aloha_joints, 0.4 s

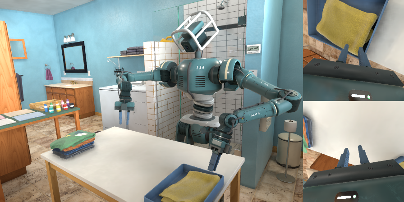R joints 86 62 -92 114 78 -79 14, 447 -265 1028, 18 1 -98, -64 76 -11, 28. L joints 44 64 -64 109 56 -57 138, 478 283 925, 41 -15 -90, -91 -7 -41, 30. Torso joints 495. Base. Camera 1231 593 1382, -76 -62 -20, -62 78 -5
[0.767, 1.119, -1.115, 1.904, 0.972, -0.994, 2.416, 0.27, 1.494, 1.077, -1.601, 1.996, 1.358, -1.385, 0.236, 0.26, 0.495, 0.000, 0.000, 0.000]

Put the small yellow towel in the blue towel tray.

[0.898, 1.052, -1.108, 1.922, 1.054, -1.276, 2.365, 0.32, 1.494, 1.077, -1.601, 1.996, 1.358, -1.385, 0.236, 0.26, 0.495, 0.000, 0.000, 0.000]
